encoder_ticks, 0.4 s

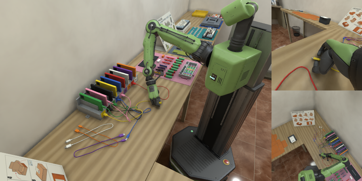R joints -47 115 125 15 89, 333 -208 -2, -23 29 -93, 65 76 8, 13, tips 17 27 106, 17 67 108, 7 44 74, -10 40 66. Torso joints 570. Base. Camera 895 421 789, -40 -66 -63, -84 54 -2
1510,3358,3469,2214,3063,13,17,27,106,17,67,108,7,44,74,-10,40,66,570,0,0,2048

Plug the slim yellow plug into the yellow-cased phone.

1508,3350,3473,2199,3058,14,17,27,106,17,66,108,7,44,74,-10,40,66,569,0,0,2048
